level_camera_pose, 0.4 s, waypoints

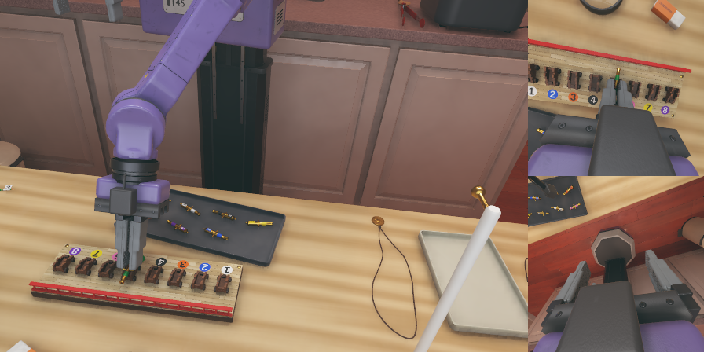R -296 177 720, 0 100 0, -97 0 25, 94. L -179 459 411, -5 88 -47, -99 0 11, 8. Camera 502, 3 58 81, 100 -6 0
R426544430500600500403500525094 L455615353495588453401500511008

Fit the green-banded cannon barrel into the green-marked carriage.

L455615353495588453401500512000
